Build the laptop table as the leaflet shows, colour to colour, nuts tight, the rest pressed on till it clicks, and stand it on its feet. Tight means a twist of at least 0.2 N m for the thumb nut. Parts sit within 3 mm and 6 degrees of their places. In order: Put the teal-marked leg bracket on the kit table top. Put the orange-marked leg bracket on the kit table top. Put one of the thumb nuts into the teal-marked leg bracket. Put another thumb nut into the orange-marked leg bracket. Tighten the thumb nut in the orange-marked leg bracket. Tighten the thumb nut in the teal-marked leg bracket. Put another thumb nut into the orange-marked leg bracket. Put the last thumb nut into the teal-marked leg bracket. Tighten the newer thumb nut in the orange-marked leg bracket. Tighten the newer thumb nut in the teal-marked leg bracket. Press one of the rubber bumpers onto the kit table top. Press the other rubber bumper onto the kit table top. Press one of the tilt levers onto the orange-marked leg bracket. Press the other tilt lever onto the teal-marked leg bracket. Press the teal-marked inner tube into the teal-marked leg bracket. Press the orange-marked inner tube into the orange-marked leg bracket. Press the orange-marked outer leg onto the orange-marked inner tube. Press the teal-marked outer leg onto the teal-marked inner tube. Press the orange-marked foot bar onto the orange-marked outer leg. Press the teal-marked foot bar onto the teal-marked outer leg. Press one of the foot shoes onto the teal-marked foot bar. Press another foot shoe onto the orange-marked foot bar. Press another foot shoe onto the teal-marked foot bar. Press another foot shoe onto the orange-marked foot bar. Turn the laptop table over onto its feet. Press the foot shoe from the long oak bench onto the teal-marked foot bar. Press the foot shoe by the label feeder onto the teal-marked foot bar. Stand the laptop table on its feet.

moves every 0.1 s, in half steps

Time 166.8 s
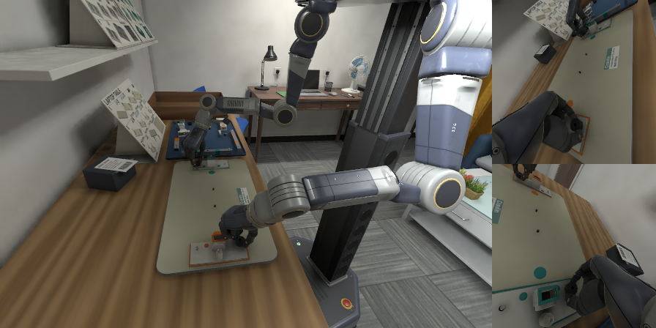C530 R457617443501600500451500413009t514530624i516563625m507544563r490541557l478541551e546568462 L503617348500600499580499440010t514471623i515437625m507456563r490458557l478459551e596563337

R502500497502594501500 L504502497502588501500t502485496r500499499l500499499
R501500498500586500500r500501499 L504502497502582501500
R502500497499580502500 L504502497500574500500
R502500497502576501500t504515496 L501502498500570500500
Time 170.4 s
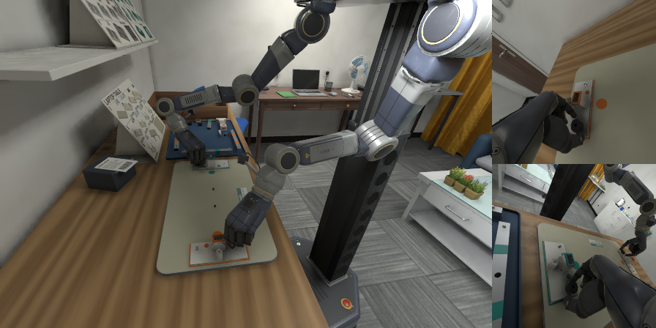C530 R457617443500600500587500451017t515524624i515570625m507543574r490541566l479539560e503549467 L502617347500600500571500571017t515476625i515430625m507457574r490460566l479461559e596563393

hold
hold
hold
hold
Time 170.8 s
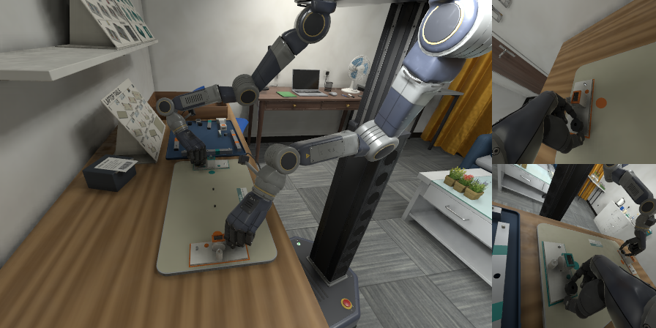C530 R457617443500600500587500451017t515524624i515570625m507543574r490541566l479539560e503549467 L503617347500600500571500570017t515476625i515430625m507457574r490460566l479461559e596563393

hold
R504498497
hold
hold
hold
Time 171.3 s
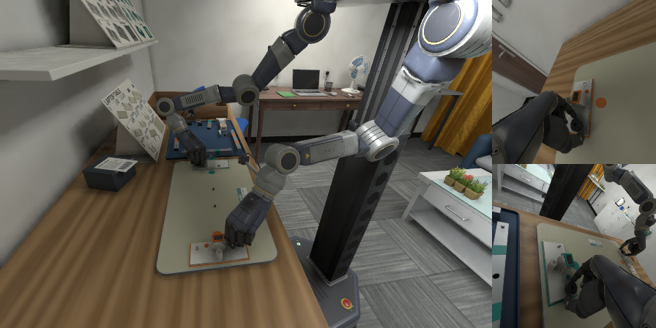C530 R457617443500600500587500450017t515524624i515570625m507543574r490541566l479539560e503549467 L503617347500600500571500570017t515476625i515430625m507457574r490460566l479461559e596563393

R504498500500510500500 L503500499499502502500
R509498500500518500500t500503500i500496500 L504500497t500495500i500503500
R509498500500514500500 Lt500494500i500504500
Rt500504500i500495500
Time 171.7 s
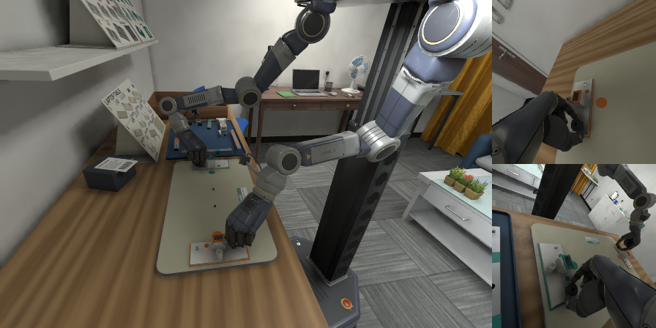C530 R458617443500600500582500443014t514525624i515567625m507543574r490541566l479539560e506551468 L503617347500600500572500570013t515473625i515433625m507457574r490460566l479461559e596563392

Rt501501500i500499500 Lt500500499i500504500
Rt501506499i501494498m500501499r500500499l500500498 L503500499t500496499i500502500
Rt502512497i502489496m500500497r500500497l500500497 Lt501490497i501506498m500499498r500500498l500500498
Rt502515496i502487496m500500497l501500497 Lt501484496i502512496m500500497r500500497
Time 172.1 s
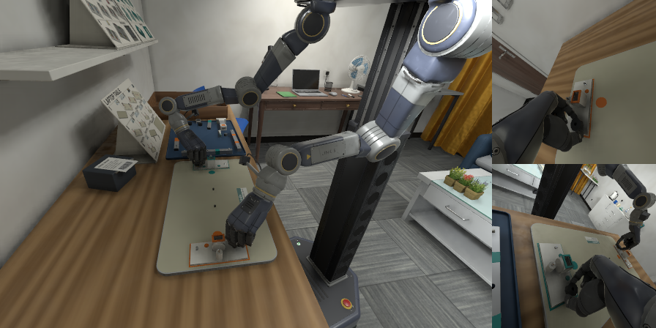C530 R458617443500600500582500443010t515527624i516562624m507543572r490541564l479539558e506551468 L503617347500600500572500570010t515471624i516436625m507456572r490460565l478461558e596563392

Rm500500497r500500497l501501497 Lt501483495i502514495m500500497r500500497l501500497
R503498499500506500500t502516496i502488496m500500497r500500497 L503500499500508500500m500500497r500500497
R503498499500540500500i501488496m500500497l500500498 L504502500501542498500m500500497r500500497l501499498
R504498497501578503500m500500497r500500497l500500498 L505502498501578498500t502484495m500500497r500500497l501499498
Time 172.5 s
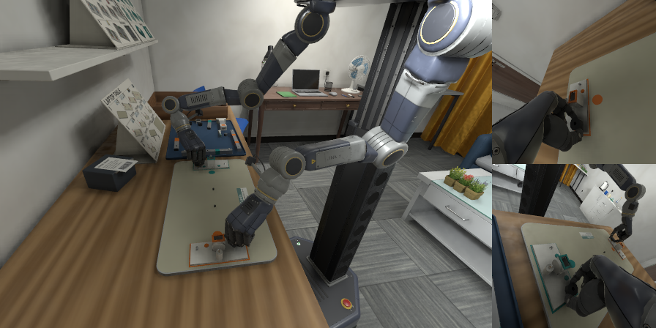C530 R458617443500600500568500426009t514528624i516562624m507543568r490540561l479540555e508553469 L503618347501600500585500552008t515469624i515436624m507456569r490460561l479460555e599565387

R505498498501594503500i501487496m500500497l500500498 L505500498502592501500i502514496m500500497r500500497l500500498
R503498499500594500500 L503498499502594501500m500500497l500500498
R503500499500594500500m500500497r500501498l500501498 L500500500502596501500t500486496i502516495m500500497r500499497l500500498
R503500499500602500500 L502500501502604501500e483498358
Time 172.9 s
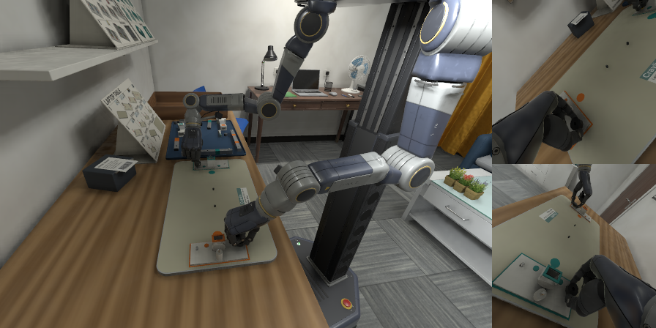C530 R458617443500600500500500400009t514528624i515562624m507544565r490541558l479541552e527563468 L503617347500600499598500481009t516470624i515436624m507456565r490460558l479460553e602568365

R503500499500612500500 L504500500502614501500m500499498l500499498
R503500499502616501500m500501499r499501498l500501499 L505502498503616499500t501483495i502513496r499499499
R504500500502612501500 L505502498501614498500
R504500500499600502500 L505500498503600499500
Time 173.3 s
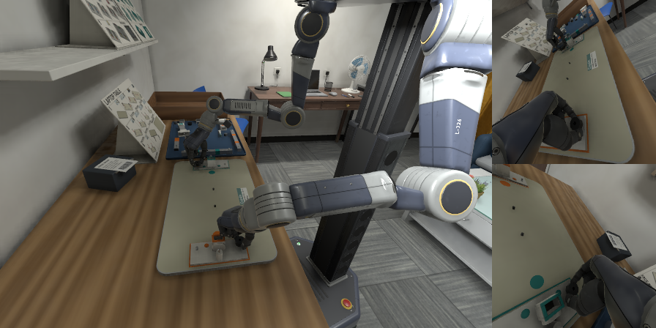C530 R458617443501600500424501435009t513529624i515563625m507544563r490542556l478542551e550568461 L503617347500600499549499413009t515469624i515435625m507455563r490459557l478459551e591560331

R504500500499588502500 L503500499503588499500t501486496i503515496r500498499l500499499
R504500500502578501500 L504500500500584500500
R504500500502566501500 L504500500500584500500
R503498499502548501500t502508498i502491497r500501500 L503500499501572498500t501491497i501510497
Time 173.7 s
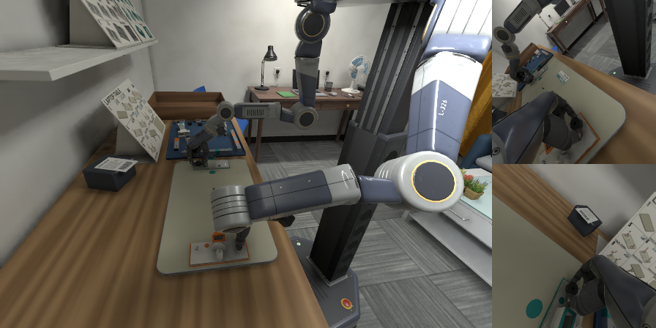C530 R458617443500600499402500481009t514530624i515563625m507544563r490542556l478542551e561568460 L503617347500600500494500400009t515469624i516435625m507455563r490457556l478458550e572550322

R503498499502524501500t500501500i500498500r500501500 L503498499501538498500t501498500i500501500r500501500
Rt499499500i500501500r500499500 L504498500500510500500t501501500i500499500
Rt500498500i500503500r500499500 L504500500t500502500i500497500
Rt500497500i500503500 Lt500503500i500497500
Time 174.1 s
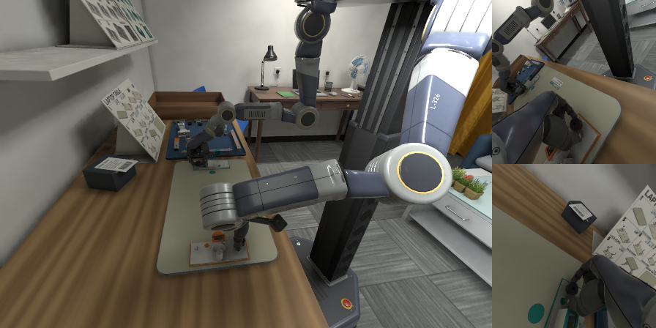C530 R458617443500600500400500491013t514527624i515567625m507544563r490541556l478542551e561568460 L503617347500600500477500403012t515471624i516433625m507455563r490458556l478458550e566547322

hold
Lt500503500m500501502r500501502l500501502
Rt500498500 Lt500503500m500501506r500501506l501503503
R502498501500488500500t500498500 L502496501500484500500r500501505l500501504
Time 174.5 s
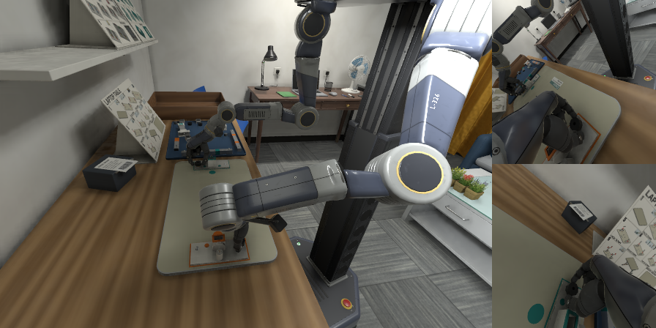C530 R458617443500600500401500490014t514526624i515567625m507544563r490541556l478542551e561568460 L503617347501600500479500402016t515475624i515431625m507457567r490459560l478460553e566547322

R502494501500458500500t500497500 L502492501500446500500t500502500m499500506l500501503e557524495
R503488502500434500500 L503488502499416502500m499500505r500500502l501501505e593542506
R503484502500422500500 L503486502499400502500i499499500m499500504r500500502l501501504e607554530
R502484501498416499500 L503486502500392500500m500500502r500500502l501500504
